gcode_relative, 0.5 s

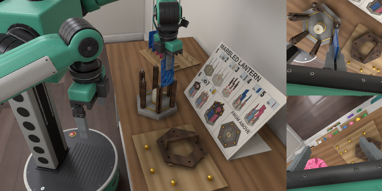R 400 -417 322, 0 0 -100, 0 100 0, 110. L 551 -33 254, 5 5 -100, 70 -72 -1, 2. Base. Camera 599 -825 740, -14 77 -63, 98 18 1

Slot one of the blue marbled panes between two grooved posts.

T2 G91 G1 X5.2 Y6.4 Z-25.7 A-2.8 B2.2 C-0.4 S0.0
